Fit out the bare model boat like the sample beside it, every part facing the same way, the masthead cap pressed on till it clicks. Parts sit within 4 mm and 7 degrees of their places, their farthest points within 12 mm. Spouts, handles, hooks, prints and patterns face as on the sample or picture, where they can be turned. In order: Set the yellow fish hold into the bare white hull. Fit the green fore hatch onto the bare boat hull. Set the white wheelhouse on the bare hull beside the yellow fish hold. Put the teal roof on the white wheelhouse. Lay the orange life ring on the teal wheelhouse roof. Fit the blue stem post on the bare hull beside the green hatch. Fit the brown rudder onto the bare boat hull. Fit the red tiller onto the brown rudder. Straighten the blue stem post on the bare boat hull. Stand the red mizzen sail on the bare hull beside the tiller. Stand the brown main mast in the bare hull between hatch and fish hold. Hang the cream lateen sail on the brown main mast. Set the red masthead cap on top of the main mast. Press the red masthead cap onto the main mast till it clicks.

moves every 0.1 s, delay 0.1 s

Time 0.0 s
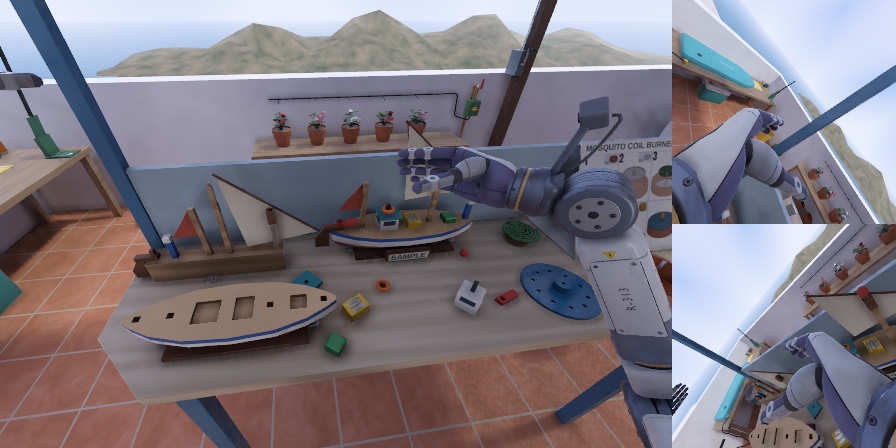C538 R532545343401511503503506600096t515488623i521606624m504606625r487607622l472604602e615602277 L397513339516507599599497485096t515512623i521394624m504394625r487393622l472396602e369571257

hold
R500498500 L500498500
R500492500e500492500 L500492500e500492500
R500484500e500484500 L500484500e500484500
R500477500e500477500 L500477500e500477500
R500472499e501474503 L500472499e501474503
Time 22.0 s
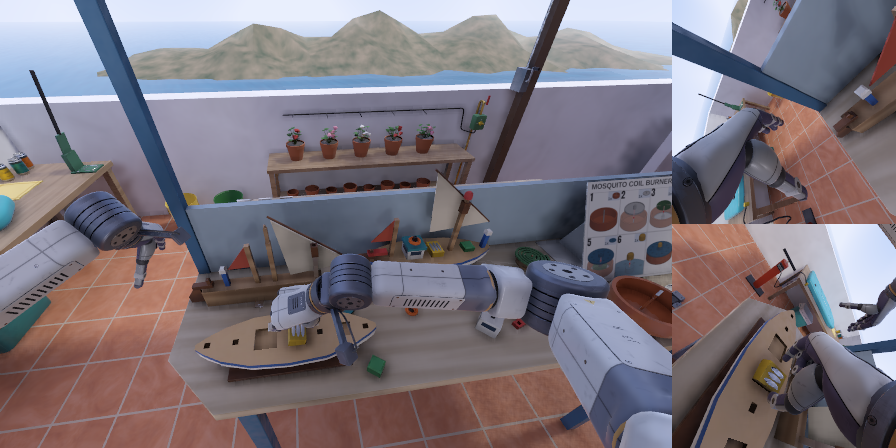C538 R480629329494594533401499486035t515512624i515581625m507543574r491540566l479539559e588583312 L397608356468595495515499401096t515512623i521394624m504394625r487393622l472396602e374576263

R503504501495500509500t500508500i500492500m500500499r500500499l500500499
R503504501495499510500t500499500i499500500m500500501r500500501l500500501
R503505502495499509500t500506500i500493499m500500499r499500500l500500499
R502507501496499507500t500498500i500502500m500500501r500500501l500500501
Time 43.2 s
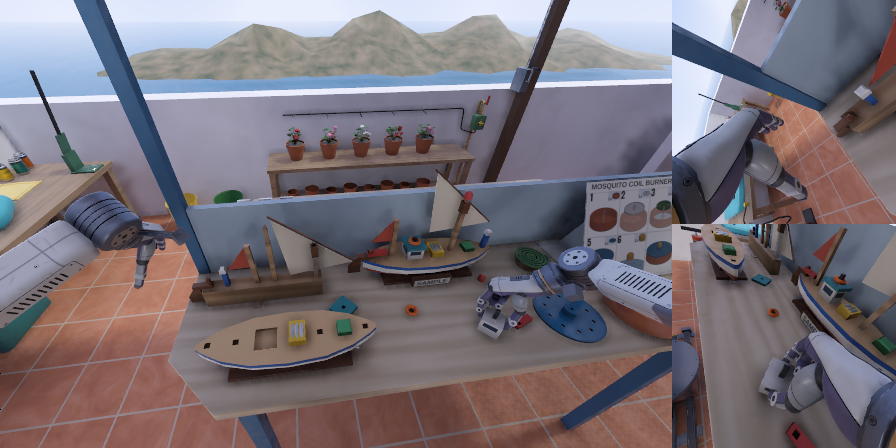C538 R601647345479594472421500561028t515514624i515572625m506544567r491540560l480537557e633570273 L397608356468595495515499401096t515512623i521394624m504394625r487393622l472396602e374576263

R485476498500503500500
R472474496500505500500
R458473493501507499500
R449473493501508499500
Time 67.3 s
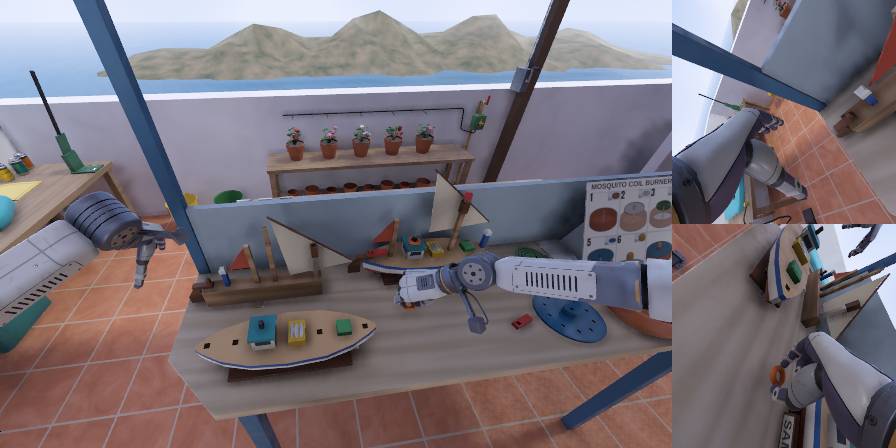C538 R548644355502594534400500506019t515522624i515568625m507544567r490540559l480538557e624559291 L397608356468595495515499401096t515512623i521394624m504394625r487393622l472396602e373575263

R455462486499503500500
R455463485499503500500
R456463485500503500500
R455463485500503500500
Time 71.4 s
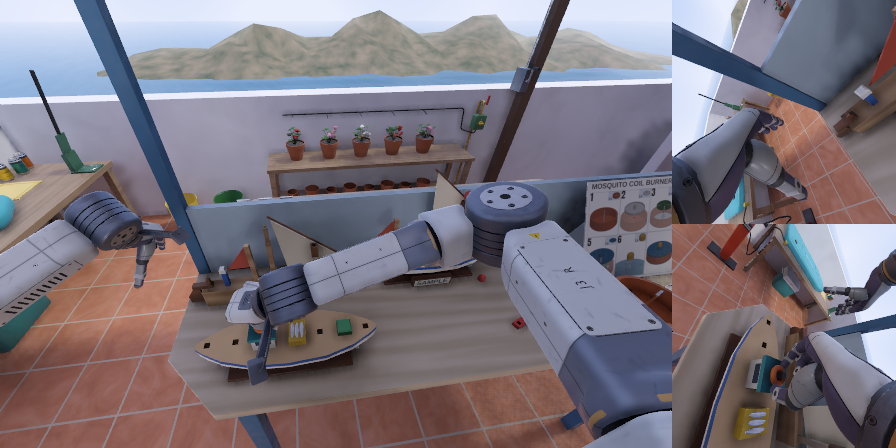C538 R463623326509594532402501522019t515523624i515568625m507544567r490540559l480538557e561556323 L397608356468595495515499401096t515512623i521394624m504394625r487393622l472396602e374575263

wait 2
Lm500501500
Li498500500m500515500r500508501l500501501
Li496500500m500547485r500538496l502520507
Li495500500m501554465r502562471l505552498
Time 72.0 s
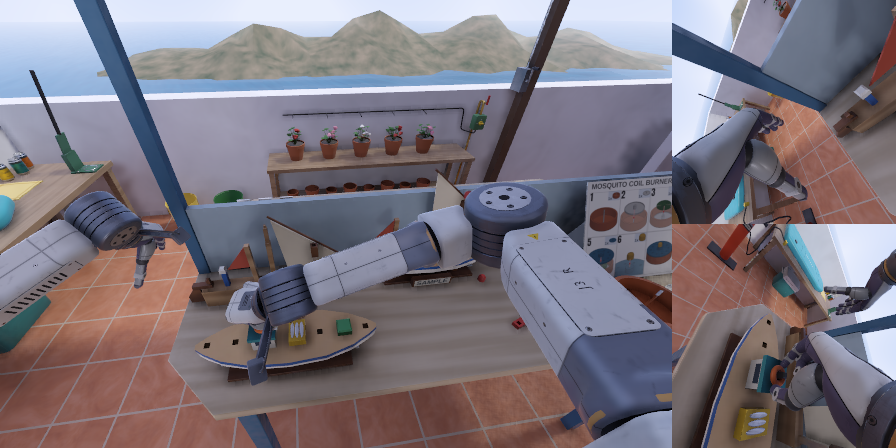C538 R463624327509594532402501522018t515523624i515568625m507544567r490540559l480538557e561556323 L397608356468595495515499401096t515512623i521394624m504399625r487395622l472396602e373575263

Lm502539454r503551451l507561471
Li498500500m502516466r503523453l505538452
Ll502511465
Ll500499484
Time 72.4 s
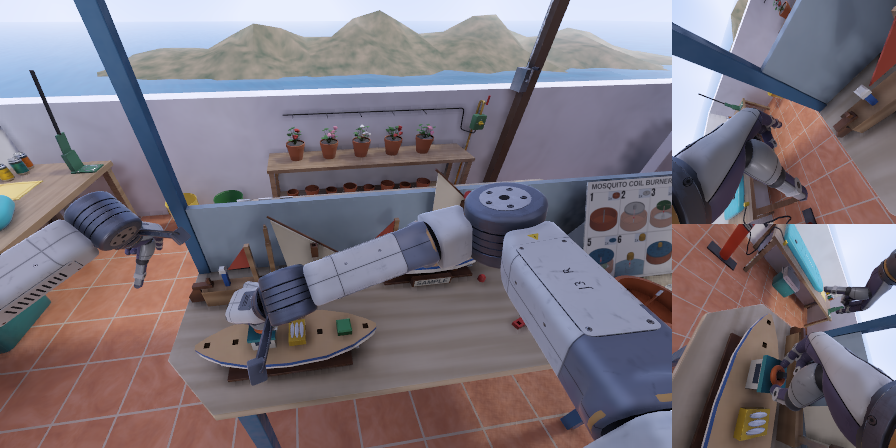C538 R463624327509594532402501522018t515523624i515568625m507544567r490540559l480538557e561556323 L397608356468595495515499401072t515512623i516396624m506455579r490460575l479462576e373575263

hold
Rt500503500i500498500 L503500501t500489501i500511501r500500499l500500497
R501500500t500501500i500500501l500500501 L509501503i500511502
Rt500498500i500502500l500500501 L518502507t500486501i500514501
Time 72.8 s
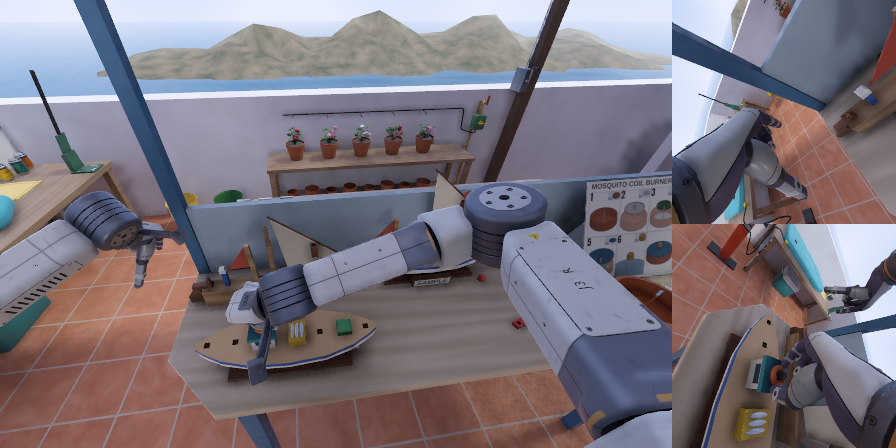C538 R463624327509594532402501522019t515522624i515568625m507544567r490540559l480538557e561556324 L397608356468595495515499401067t515509624i515398625m506457575r490460567l479461560e374575263

Rt500496500i500504500l501500500 L527503510500501501500t500488500i500512500
R500498500t500489500i500512500m500500502r500500502l501500500 L536503513t500487500i500511500
R500494499t500478500i500527499m500500505l500501501 L543504516t500488500i500511500
R500485498t500479501i501529499m500500505e499487501 L548504517500500501500m500500499r500500499
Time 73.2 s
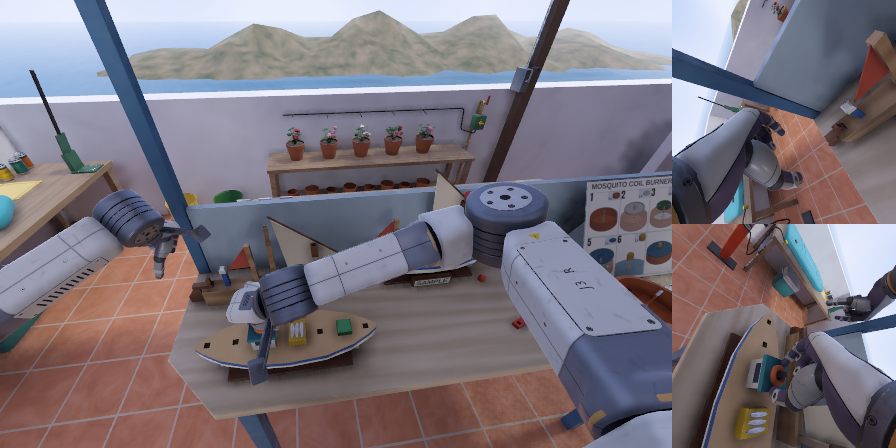C538 R463623327509594532402501522027t515517624i514574625m507544567r490540560l479538557e562556323 L406609359468595495514500401041t515492624i515416626m506457575r490460567l478461560e378577270

R500475496t500486500i501515499m500500504r500500502e500480500 L549504517t500498500i500503500e518504520
R510473497i500502500m500500503r500500502l500501501 L545505516t500502500i500502500e529505528
R528479500500499500500r500500502 L537509513500500501500t501489499i501514498m500500499r500500499l501500499e527507523
R546489505500498500500r500500502 L526513509t500498500i500501500m500500501r500500501l501500500e520508515
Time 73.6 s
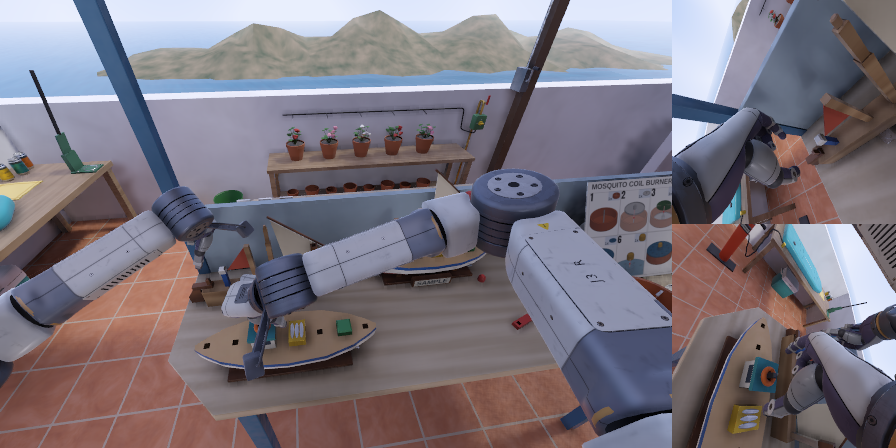C538 R464616325509594532402501522060t515497625i515599625m507544573r490540563l479539558e563550323 L424611365467594496514500401031t515486625i515422626m506457574r490460566l478461560e389579282

R557497508500498500500r500500502 L512514505m500500501r500500501
R560503508500498500500r500500502 L503511501i499493500
R560505508500498500500e563497478 L499507499
R558505508500498500500r500501501 L499502499
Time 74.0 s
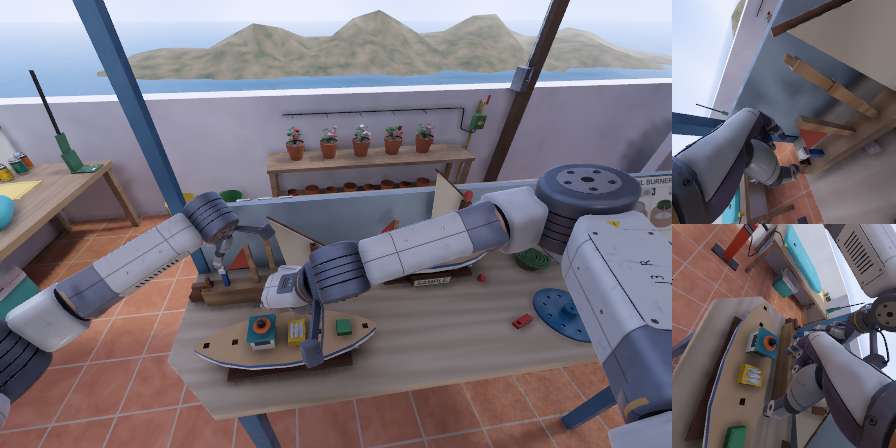C538 R484613328507594533402501520060t515496624i515598625m507544574r490540565l478539559e584548319 L431615368466594495514500401028t515483625i515424625m506457574r490460566l479461559e394582285

R559505509500498500500
R559506509500498499500
R560505509500497499500
R559504509
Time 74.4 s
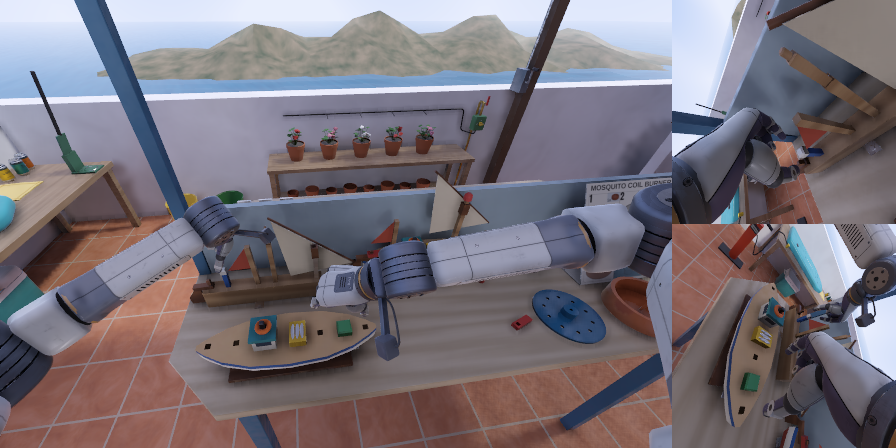C538 R507616331506594533401501517060t515496624i515598625m507544574r490540566l478539559e607548307 L431617368466594495514500401029t515484625i515423625m506457574r490460566l479461559e394583285

R559504509500498500500 L499500500
R559505509500498500500
R559505509500498500500
R560505509500498500500
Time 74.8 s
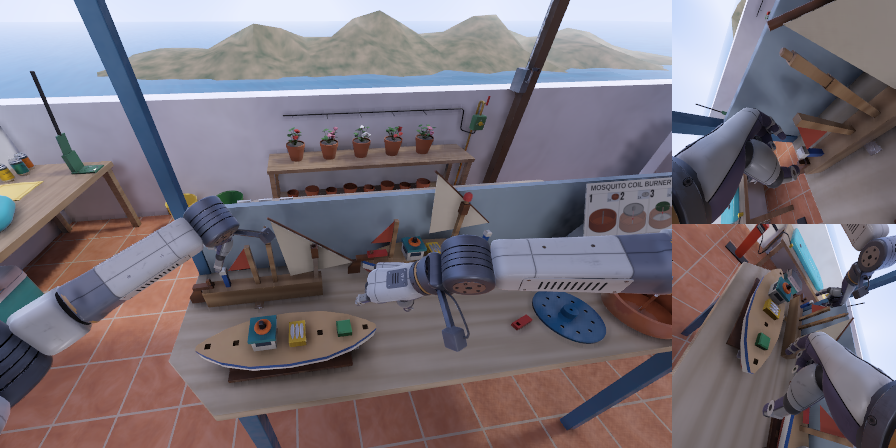C538 R530618334505594534401501514060t515496624i515598625m507544574r490540566l478539559e625548290 L431617368466594495514500401029t515484625i515423625m506457574r490460566l479461559e394583285

R559505509500497500500
R559504509
R560505509500497499500
R560505509500497499500
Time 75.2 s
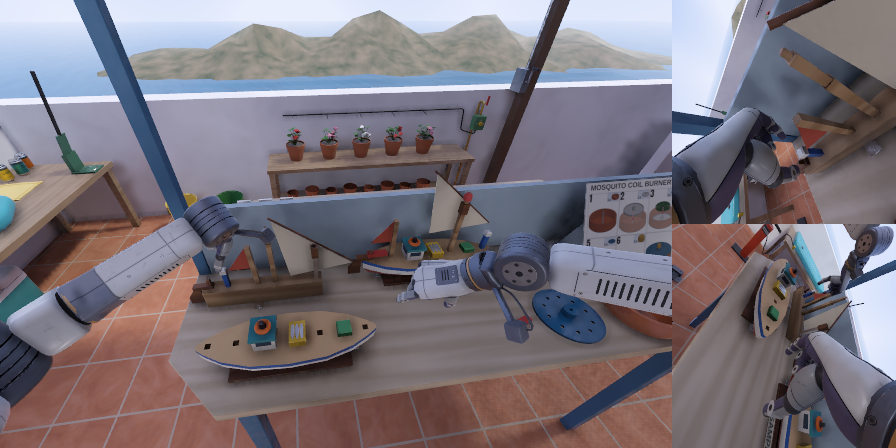C538 R553620338504594534401500511060t515496624i515598625m507544574r490540566l478539559e636551272 L431617368466594495514500401029t515484625i515423625m506457574r490460566l479461559e394583285

R559505509
R559505509500498500500
R559504509500497500500
R555504508
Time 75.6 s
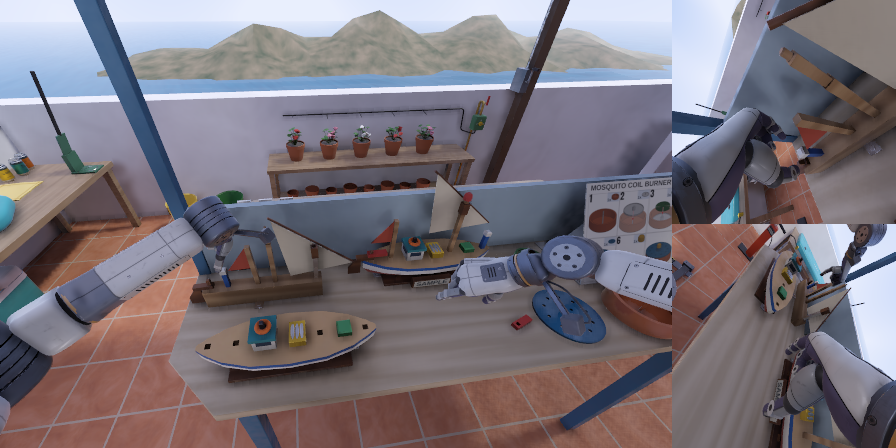C538 R576622341503594534400500508060t515496624i515598625m507544574r490540566l478539559e640554259 L431617368466594495514500401029t515484625i515423625m506457574r490460566l479461559e394583285

R550504508500498499500
R540504506500498499500e501505494
R529503505
R517501503
